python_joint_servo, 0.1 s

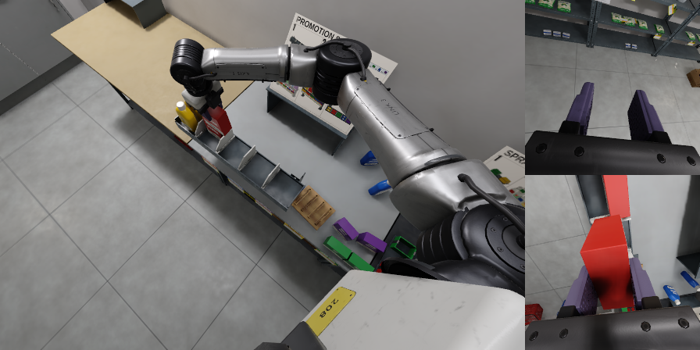R joints 77 29 -83 77 -105 91 -144, 622 -188 1270, 2 -9 -100, 19 -98 9, 40. L joints 52 118 -105 118 9 -68 -34, 130 758 1282, 5 89 -46, 99 1 13, 44. Torso joints 675. Base. Head -40 69. Camera 203 -36 1798, 28 -23 -93, -65 -76 0
right.servo_j([1.348, 0.508, -1.454, 1.339, -1.840, 1.585, -2.509])
right.gripper.move(0.040)
left.servo_j([0.908, 2.057, -1.829, 2.062, 0.152, -1.184, -0.602])
left.gripper.move(0.044)
torso.move(0.675)
base.move(0.000, 0.000, 0.000)
head.move(-0.701, 1.200)

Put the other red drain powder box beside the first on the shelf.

right.servo_j([1.350, 0.351, -1.468, 1.073, -1.857, 1.539, -2.600])
right.gripper.move(0.030)
left.servo_j([0.908, 2.058, -1.830, 2.062, 0.151, -1.182, -0.601])
head.move(-0.700, 1.200)
